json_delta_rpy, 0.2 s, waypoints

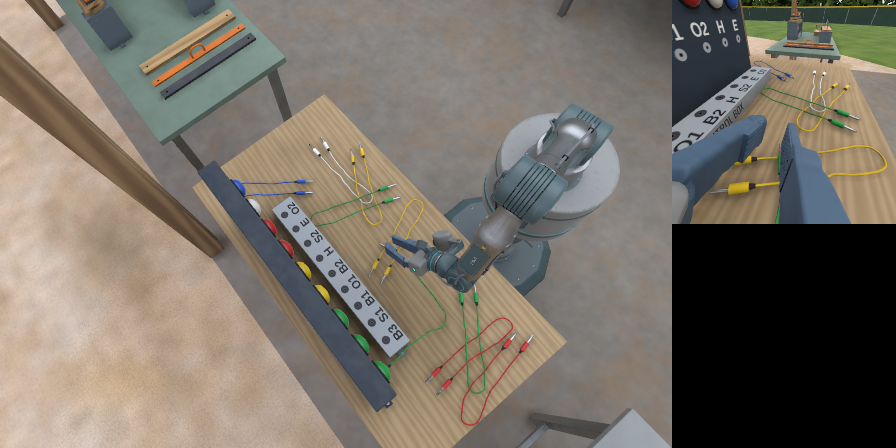R 526 -138 108, 22 -87 -44, -96 -12 -25, 23. Base. Camera 836 157 1382, -15 -33 -93, -78 61 -9

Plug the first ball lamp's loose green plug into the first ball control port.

{"arm": {"position": {"x": -4.0, "y": -7.8, "z": -13.8}, "rotation": {"roll": -5.1, "pitch": 6.9, "yaw": 4.7}}}
